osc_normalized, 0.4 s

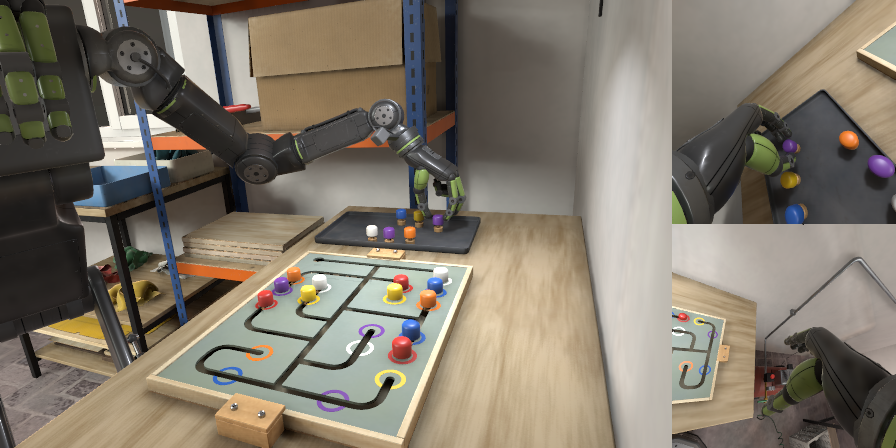R 511 10 312, 0 0 -100, 100 0 0, 96, tips 15 -12 123, 21 106 124, 4 106 125, -13 107 122, -28 104 102. L 358 674 44, 0 0 -100, -89 -45 0, 24, tips 15 -27 124, 24 -66 125, 6 -66 125, -10 -40 66, -21 -39 59. Base. Camera 945 -40 329, -75 58 -31, 63 77 -8

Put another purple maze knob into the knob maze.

[0.000, 0.000, 0.000, 0.000, 0.000, 0.000, -1.00, 0.000, 0.000, 0.000, 0.000, 0.000, 0.000, 0.000, 0.000, 0.000, 0.000, 0.000, 0.000, 0.000, 0.000, 0.000, 0.000, -0.002, -0.044, 0.000, 0.000, 0.000, 0.98, 0.007, -0.036, -0.012, -0.006, 0.012, -0.006, 0.000, 0.014, -0.005, 0.000, 0.001, -0.018, -0.001, -0.002, -0.013, 0.000, 0.000, 0.000]
